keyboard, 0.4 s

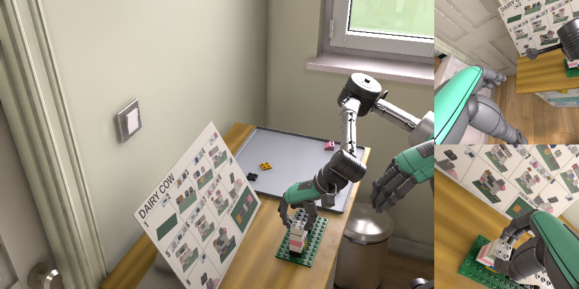R 165 803 858, 2 100 0, -91 1 42, 27, tips 15 23 124, 23 65 125, 6 65 125, -10 42 56, -22 42 52. L 329 563 663, 0 100 0, 100 0 2, 96, tips 15 12 123, 21 -106 124, 4 -106 125, -13 -107 122, -28 -104 102. Base. Camera 909, -2 54 84, 100 5 0

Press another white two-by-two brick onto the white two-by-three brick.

R> f14 x16 thumb 1 13 -5 index 0 -6 -2 middle 0 -6 -3
